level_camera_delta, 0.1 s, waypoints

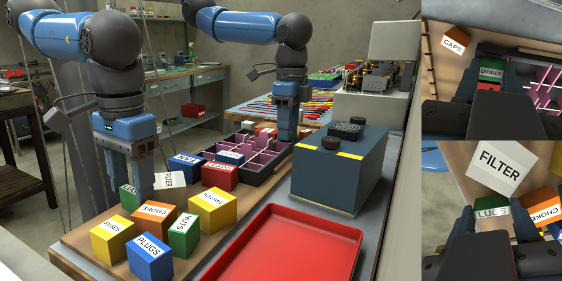R -131 226 414, 0 100 0, 77 0 -63, 54. L 175 222 662, 0 100 0, -57 0 -82, 36. Base. Camera 281, -1 34 94, 100 3 0

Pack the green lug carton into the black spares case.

R500499500500500500498 L500500500501499500508 B500500500
